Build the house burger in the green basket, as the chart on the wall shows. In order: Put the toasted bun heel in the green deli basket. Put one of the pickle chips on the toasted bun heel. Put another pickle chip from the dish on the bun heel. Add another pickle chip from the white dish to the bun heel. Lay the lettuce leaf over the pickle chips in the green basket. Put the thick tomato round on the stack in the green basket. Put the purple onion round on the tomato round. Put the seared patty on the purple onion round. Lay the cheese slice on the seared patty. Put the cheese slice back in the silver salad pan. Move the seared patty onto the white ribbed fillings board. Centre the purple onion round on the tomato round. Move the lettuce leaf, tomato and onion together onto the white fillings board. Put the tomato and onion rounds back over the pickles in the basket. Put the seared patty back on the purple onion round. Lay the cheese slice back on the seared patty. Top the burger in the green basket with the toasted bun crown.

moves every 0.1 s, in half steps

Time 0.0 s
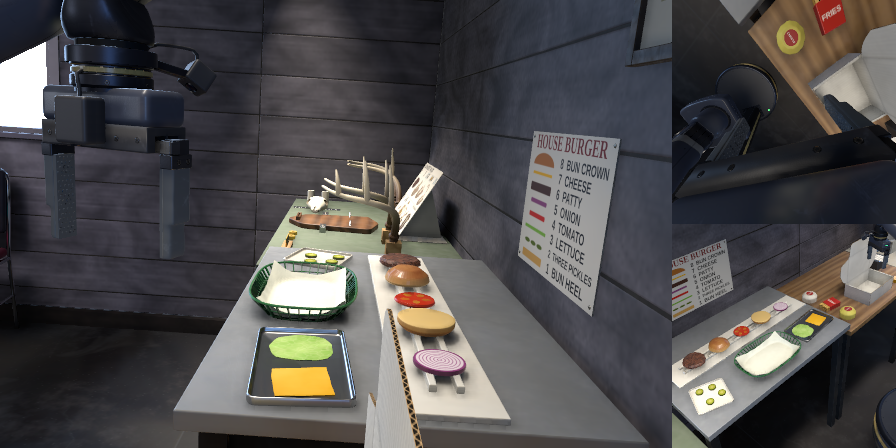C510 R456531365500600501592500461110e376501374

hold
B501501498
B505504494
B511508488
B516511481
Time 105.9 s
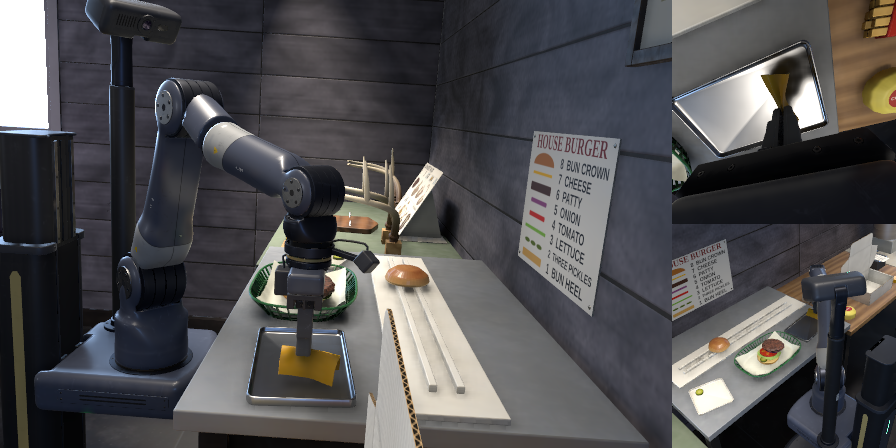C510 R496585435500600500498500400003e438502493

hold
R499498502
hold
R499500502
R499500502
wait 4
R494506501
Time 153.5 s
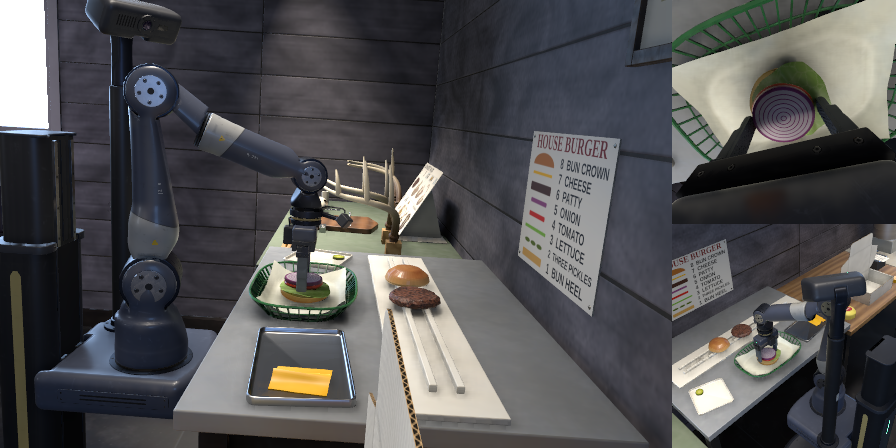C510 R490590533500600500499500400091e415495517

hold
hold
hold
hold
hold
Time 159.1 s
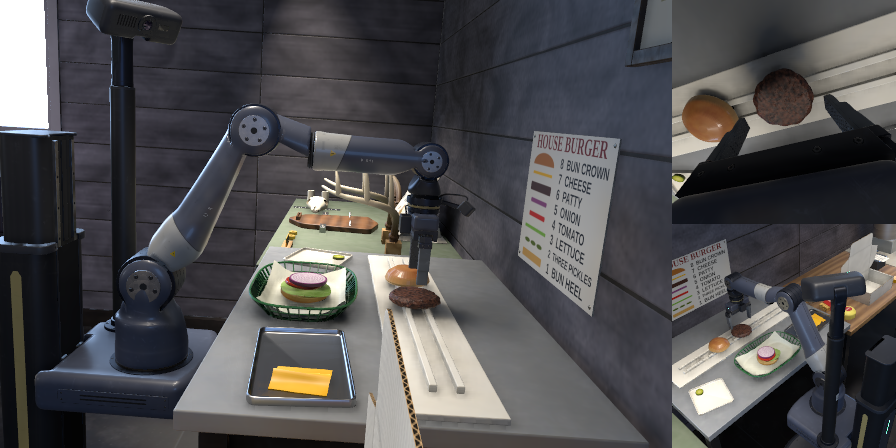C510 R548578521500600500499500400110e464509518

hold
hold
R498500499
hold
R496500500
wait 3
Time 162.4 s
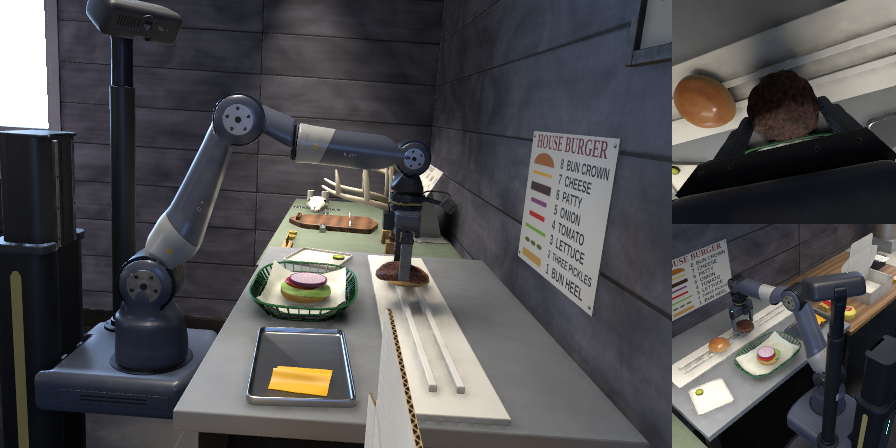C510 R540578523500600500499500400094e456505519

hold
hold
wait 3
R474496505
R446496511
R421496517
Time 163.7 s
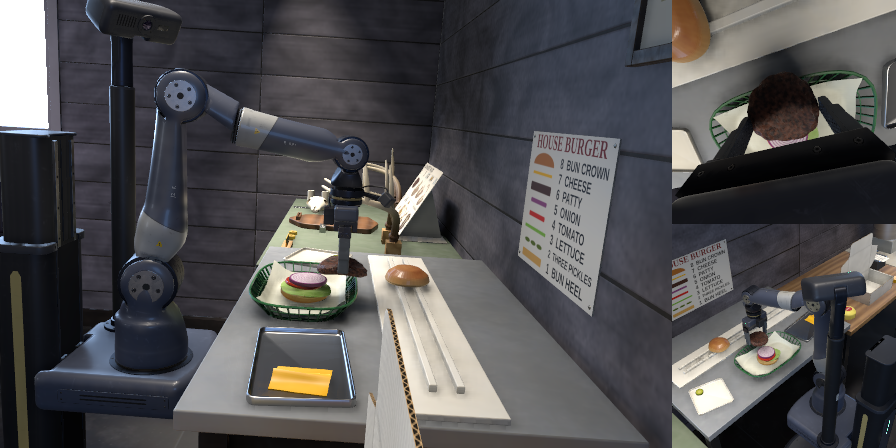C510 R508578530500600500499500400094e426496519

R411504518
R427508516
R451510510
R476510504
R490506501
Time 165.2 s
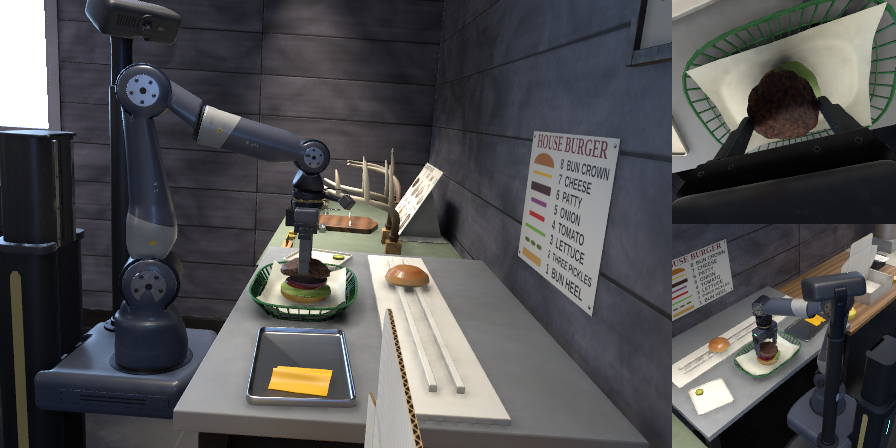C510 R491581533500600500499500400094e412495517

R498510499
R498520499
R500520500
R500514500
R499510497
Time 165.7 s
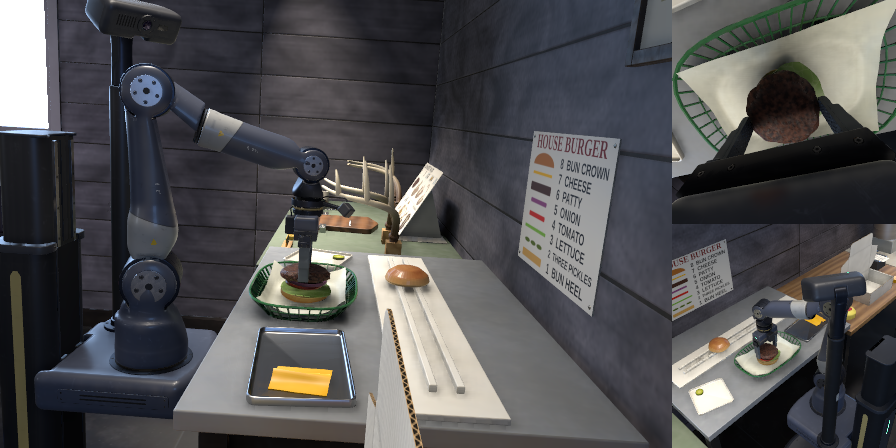C510 R491585533500600500499500400095e413495517

R499508497500500500515
hold
hold
hold
hold
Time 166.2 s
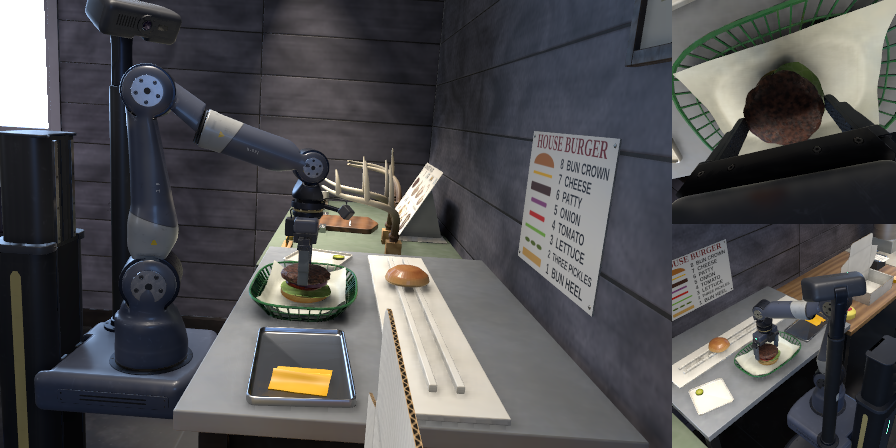C510 R491586533500600500499500400110e414495517

hold
hold
R500492500
R500486500
R498478499
R498472499
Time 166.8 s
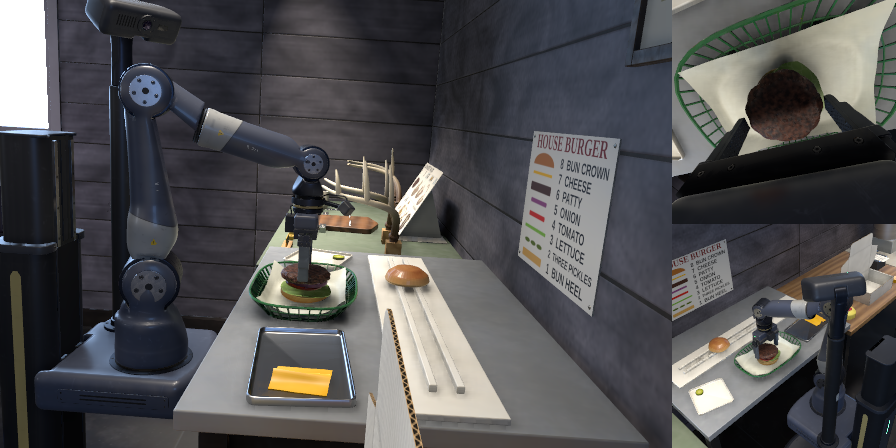C510 R490583533500600500499500400110e412495517

R500466500
R500466496
R499468478
R501474456500502500460
R503484427500502500460
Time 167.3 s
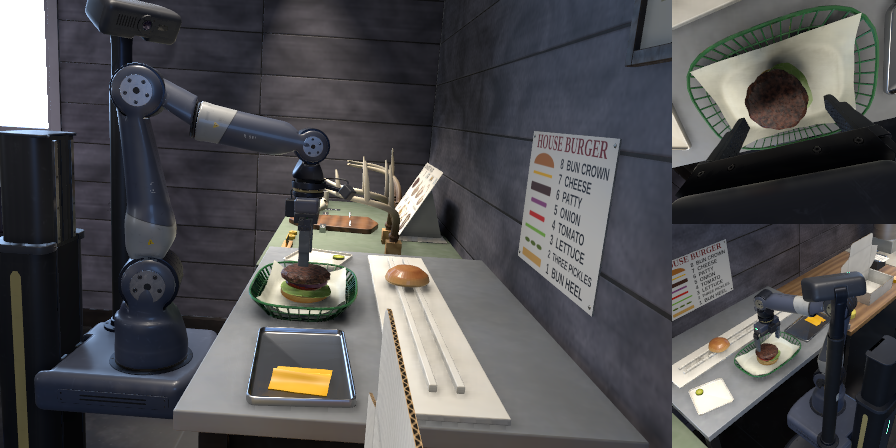C510 R491574529500600500498500400106e409495516

R504494403500502500460
R503500393500502500460
R504502392
R504502392497502501500
R504502392
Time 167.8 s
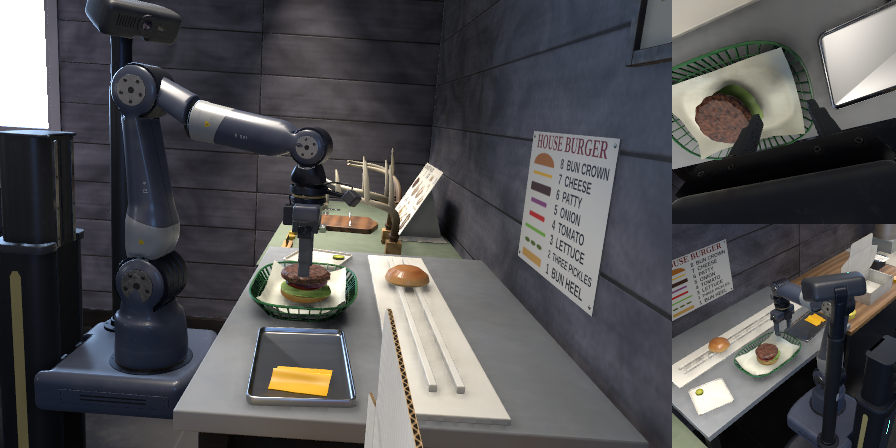C510 R492574501500600501497501400061e411495518

R503504389499502502500
R504504392
R503504393498502499500
R503502389498504499500
R505502390
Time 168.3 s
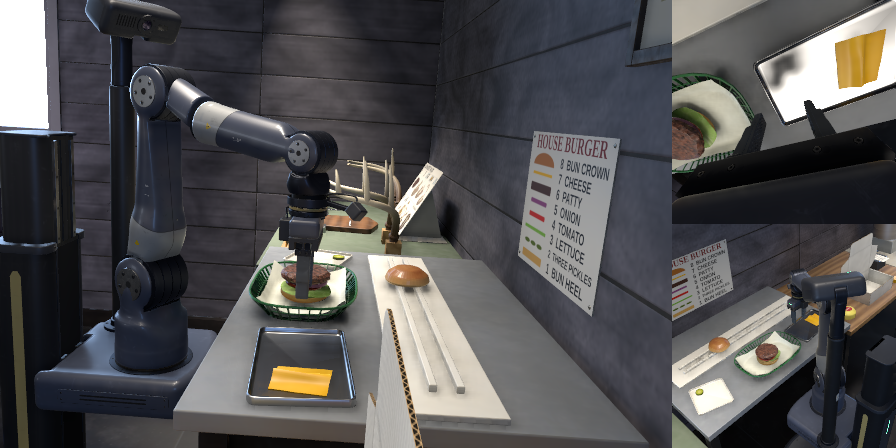C510 R493574470500600501494501400057e422495512

R506504393497502501500
R506508393497502501500
R504514394
R503526408
R502534428498502499500
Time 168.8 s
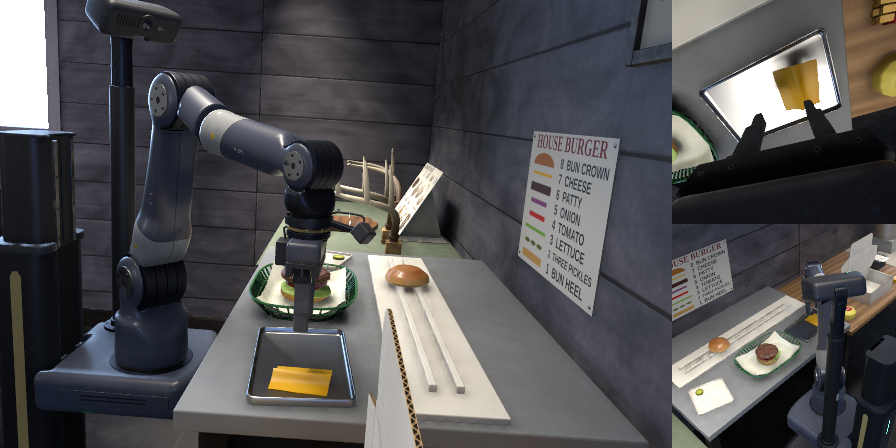C510 R495578442500600501493501400057e434499498

R503534457
R500528481
R500516496
R500510500
hold
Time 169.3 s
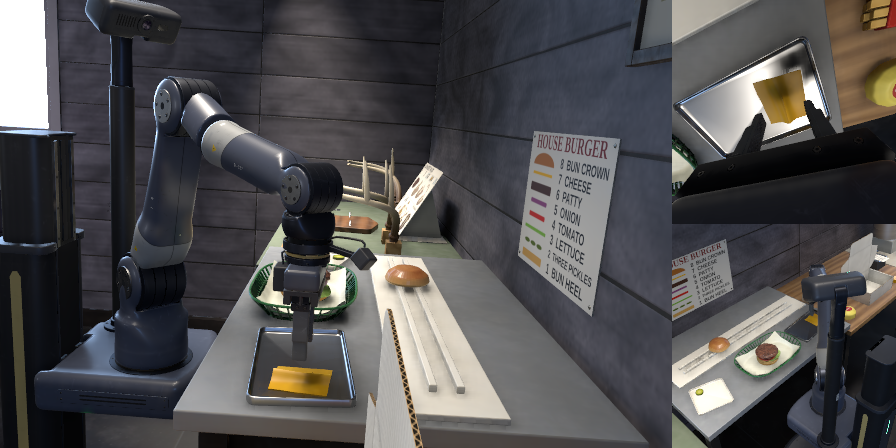C510 R495585436500600500492500400057e437501494

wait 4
R499500502
hold
hold
hold
R501518503
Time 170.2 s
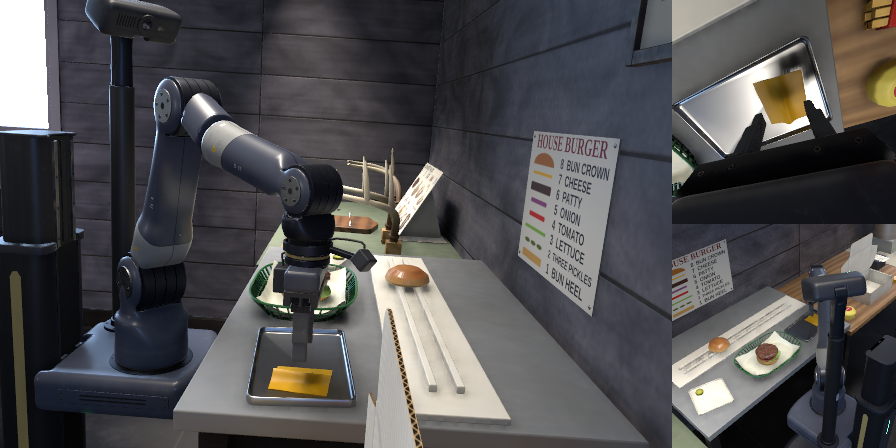C510 R495585436500600500492500400057e437501494

R502536504
R503538502
R500534500
R500526500
R499518502
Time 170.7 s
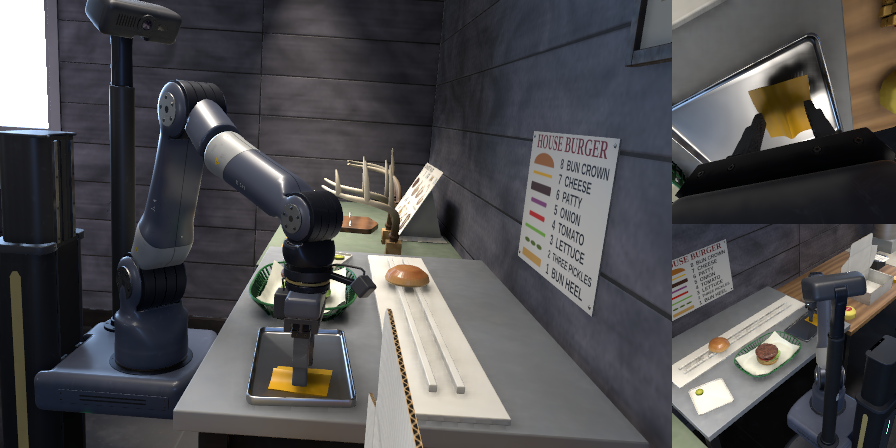C510 R496595437500600500492500400057e440502492

R499510502
R500506500
R500506500
R498506499
R498504499500500500497
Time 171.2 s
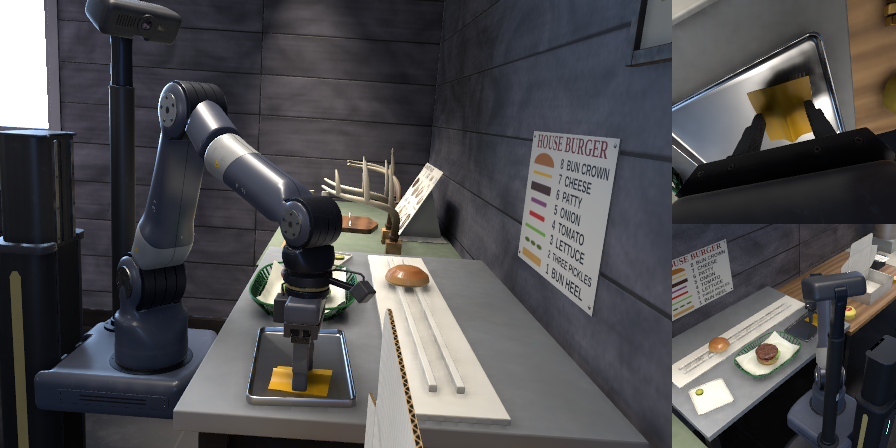C510 R496596437501600500492500400057e440502491

R497506501
R499508502
R498510499499500502490
R498510499499500502490
R498510499499500502490
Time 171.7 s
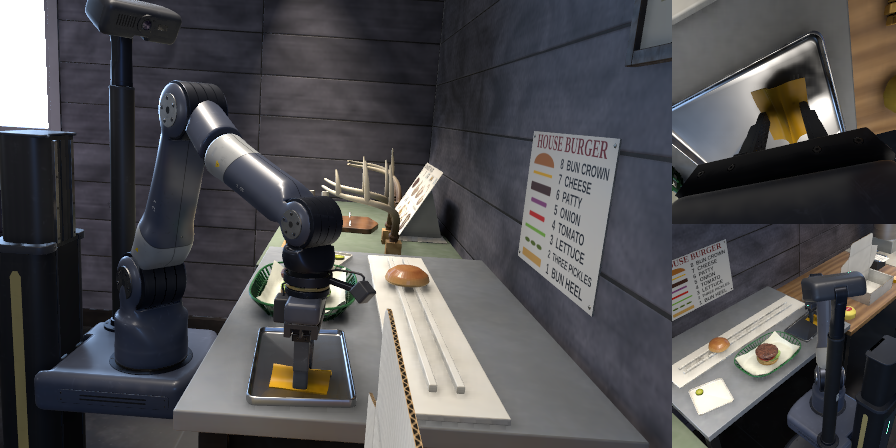C510 R496596437500600500492500400041e440503491

R498510499500500500490
R498510499500500500490
R498510499499500502490
R500510500499500502490
R500510500500500500490
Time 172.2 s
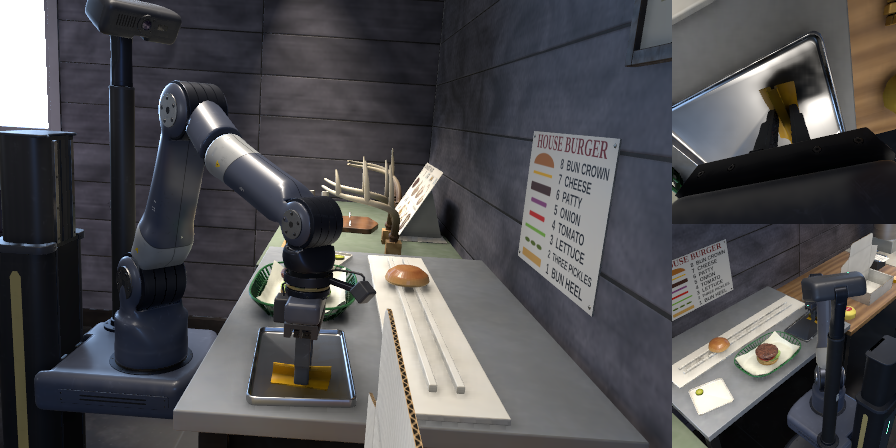C510 R496596437500600500492500400017e440503491

R498510499500500500491
R498510499500500500491
R499510502500500500495
R499510502499500502495
hold
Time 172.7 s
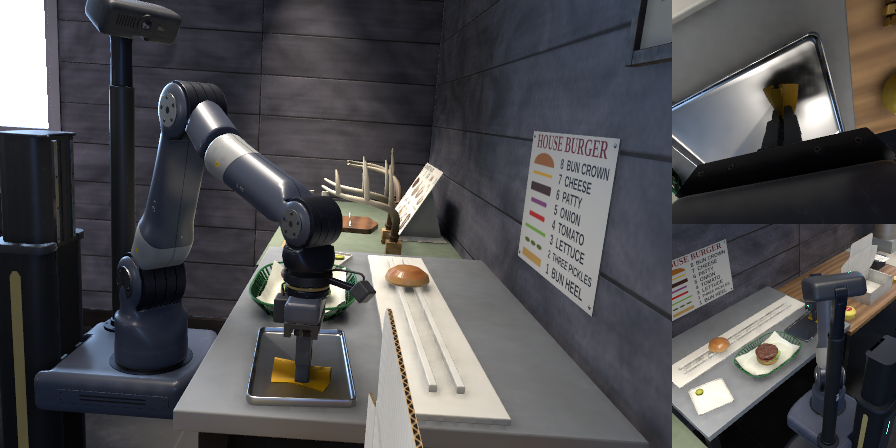C510 R496596437500600499492499400004e440502491

R499510502502500501500
hold
hold
R499494502500500500490
R499472502
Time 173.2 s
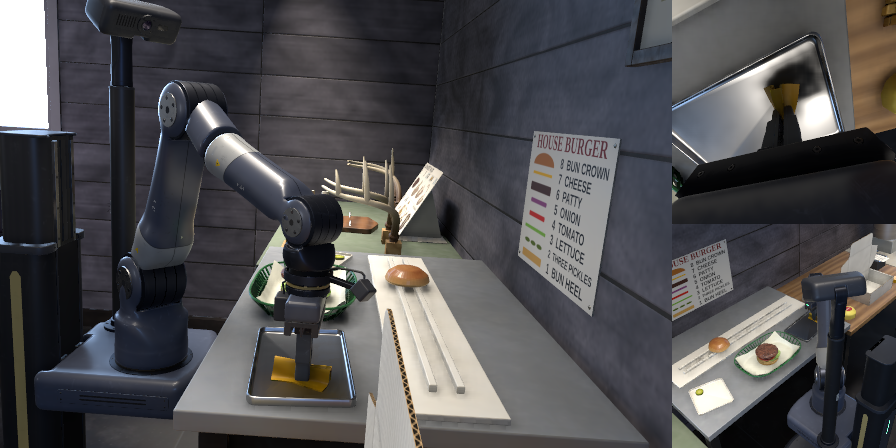C510 R496595437500600499493500400004e440502492

R498440503
R497416508
R497408527
R498414548
R497434573
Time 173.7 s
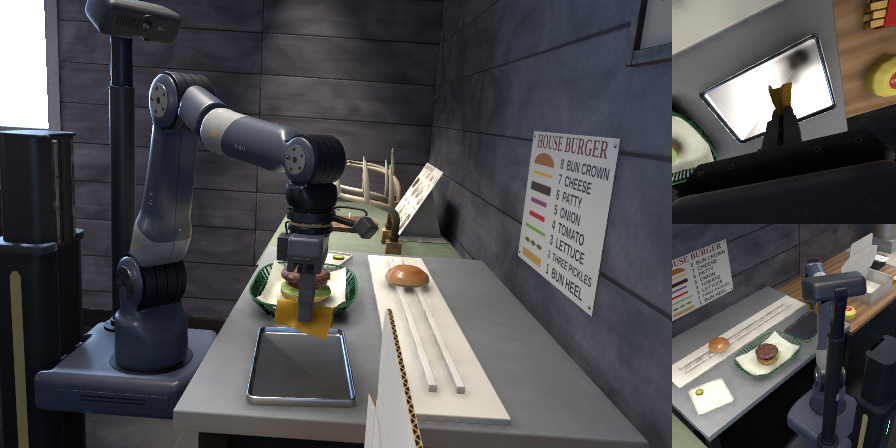C510 R495575443500600499493499400004e434499499

R495458591
R494480600
R494492600
R494498605
R496502606
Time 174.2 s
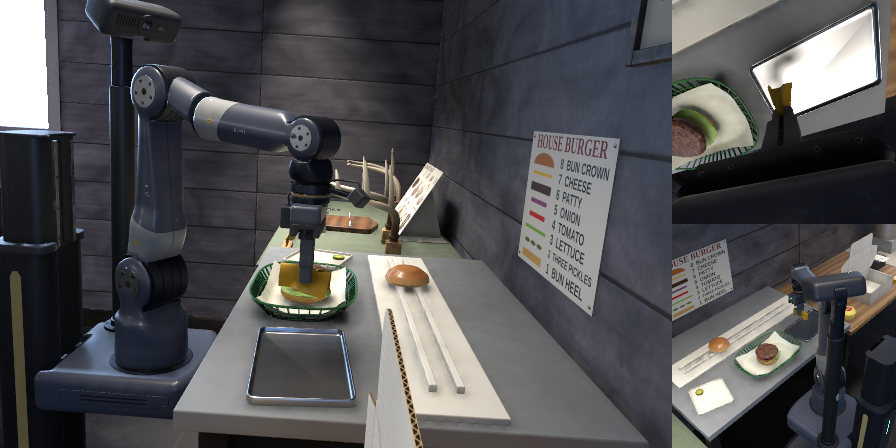C510 R494569473500600499493499400004e422495513

R497502604
R495500603503502499500
R496500606
R495502603
R495502603
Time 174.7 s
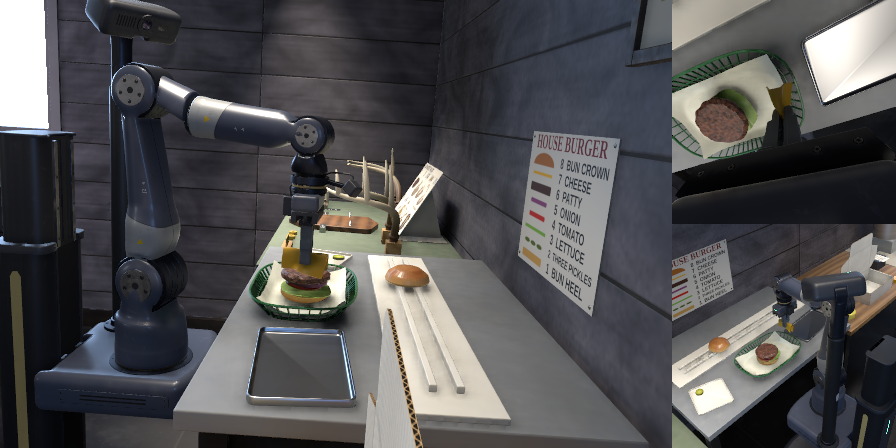C510 R492569501500600499492499400004e411495518

R496502606
R497502604
R497504604
R498508593
R499514577
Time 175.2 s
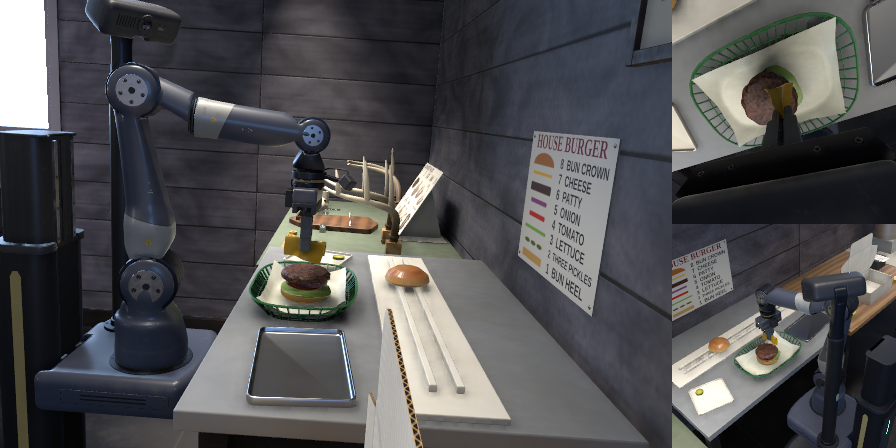C510 R491570528500600499492499400004e408495516

R498516548
R500516523
R500510507
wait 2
R501500498
hold
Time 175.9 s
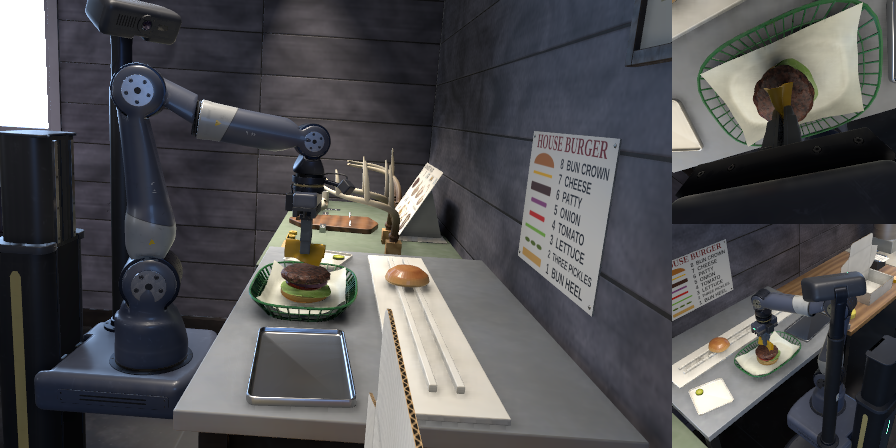C510 R490573533500600500492500400004e409495516

R501500498
R502500497
hold
hold
hold
R498508499
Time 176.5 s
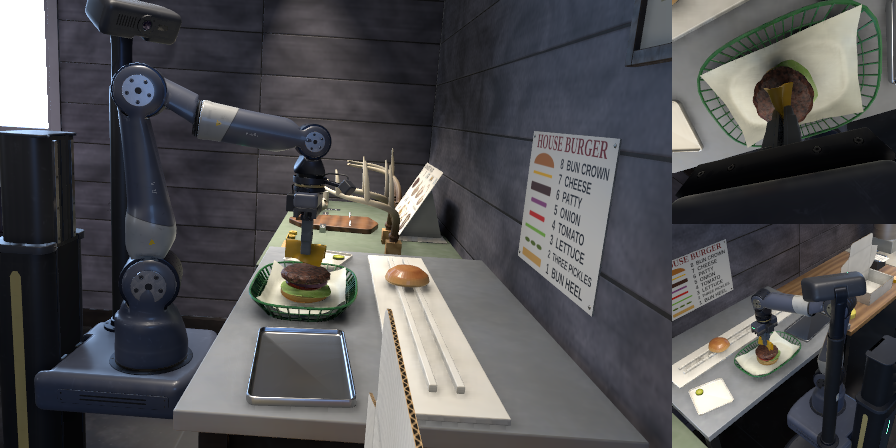C510 R491573533500600500492500400004e410495516

R499514497
R499512497
R499510497
R498508499
R500506500500500500522
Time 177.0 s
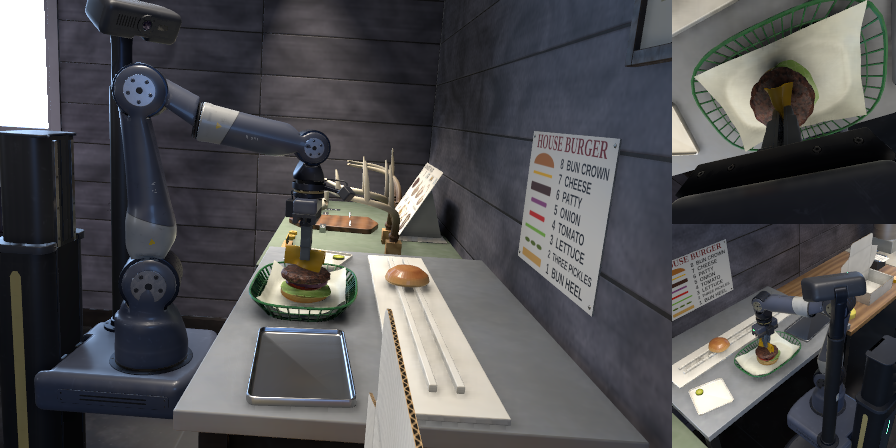C510 R490576533500600500492500400004e410495516

hold
hold
hold
hold
hold
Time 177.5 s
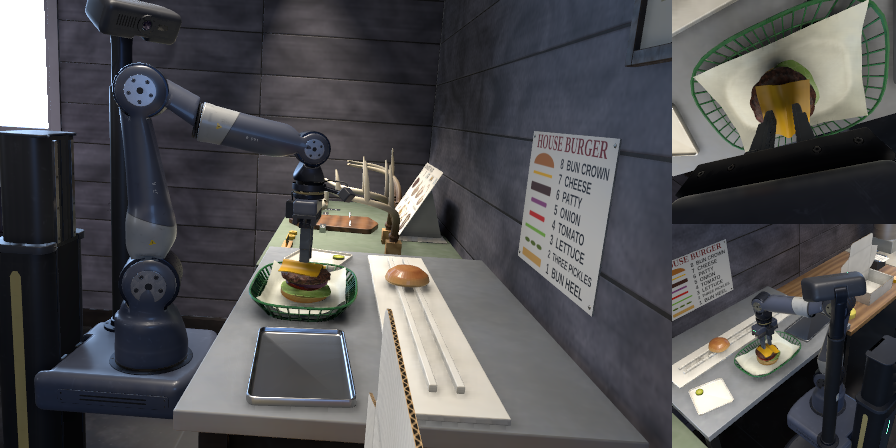C510 R491576533500600500492500400026e411495516

R499500497500500500513
R499502497
R500506500500500500525
R500510500
R498512499500500500520
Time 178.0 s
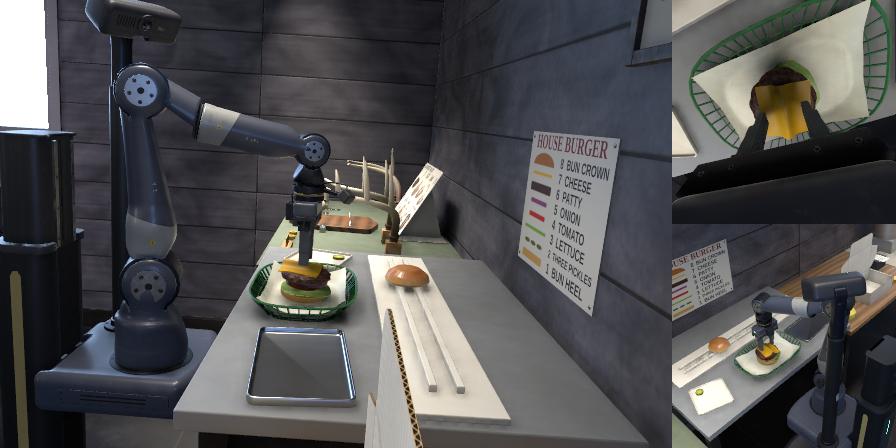C510 R491578533500600500492500400052e411495516

R499512497
R501512498
R500508500
hold
hold
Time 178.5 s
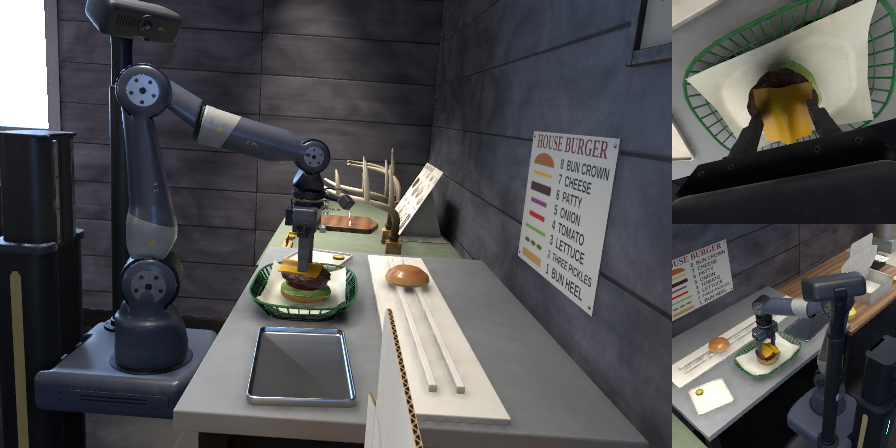C510 R491580533500600500492500400065e412495517

hold
hold
hold
R498498499
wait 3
R498478499
R504458500500498500540
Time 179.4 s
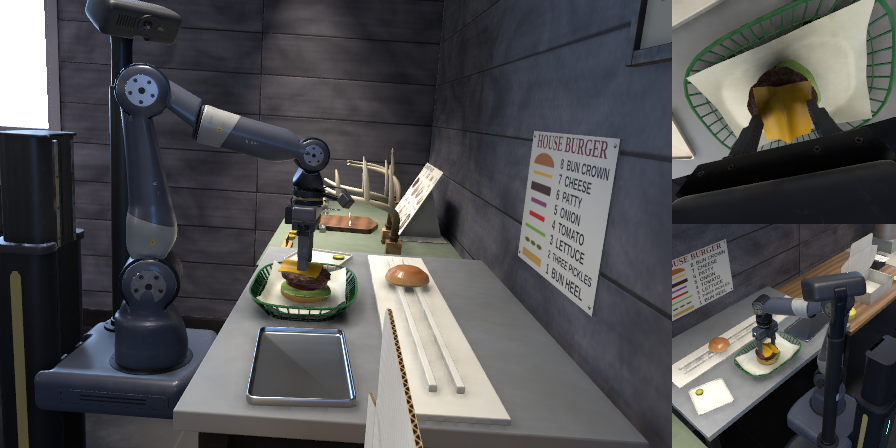C510 R490578533500600500492500400065e411495516

R535460512501498498540
R567472525500498500540
R585486534
R592494538500498500500
R594498538501496498500
